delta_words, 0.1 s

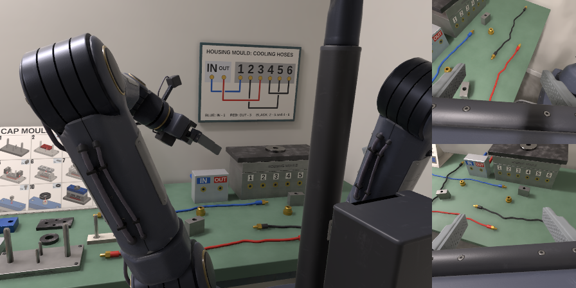R 428 206 835, -49 49 72, 82 -3 57, 110. L -29 207 806, 68 56 47, 59 -3 -81, 110. Base. Camera 526, 1 25 97, 100 -4 0

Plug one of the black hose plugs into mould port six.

R right 1 away 1 L away 1 B528452462
